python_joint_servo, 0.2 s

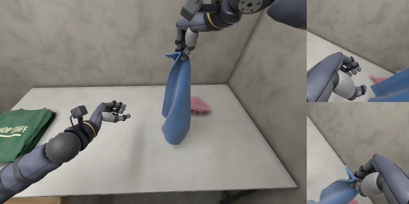R joints 123 44 -93 112 83 -65 49, 528 -87 1310, 21 7 -98, 87 43 22, 0, tips 16 35 125, 22 51 126, 2 47 126, -13 47 122, -27 49 110. L joints 16 52 -34 144 9 -57 122, 463 109 1111, 42 -80 -43, -89 -47 0, 36, tips 15 -22 124, 21 -72 125, 4 -72 125, -13 -72 122, -28 -75 109. Torso joints 780. Base. Head 0 45. Camera 131 0 1494, 71 0 -71, 0 -100 0
right.servo_j([2.143, 0.764, -1.616, 1.953, 1.445, -1.140, 0.848])
right.gripper.move(0.000)
right.move_thumb(0.016, 0.035, 0.125)
right.move_index(0.022, 0.051, 0.126)
right.move_middle(0.002, 0.047, 0.126)
right.move_ring(-0.013, 0.047, 0.122)
right.move_little(-0.027, 0.049, 0.110)
left.servo_j([0.272, 0.914, -0.598, 2.509, 0.154, -1.002, 2.126])
left.gripper.move(0.036)
left.move_thumb(0.015, -0.022, 0.124)
left.move_index(0.021, -0.072, 0.125)
left.move_middle(0.004, -0.072, 0.125)
left.move_ring(-0.013, -0.072, 0.122)
left.move_little(-0.028, -0.075, 0.109)
torso.move(0.780)
base.move(0.000, 0.000, 0.000)
head.move(-0.001, 0.785)

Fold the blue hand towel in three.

right.servo_j([2.103, 0.789, -1.587, 1.922, 1.521, -1.084, 0.671])
right.move_thumb(0.019, 0.069, 0.109)
right.move_index(0.019, 0.032, 0.116)
right.move_middle(0.005, 0.038, 0.121)
right.move_ring(-0.013, 0.046, 0.122)
right.move_little(-0.028, 0.050, 0.110)
left.move_index(0.021, -0.073, 0.125)
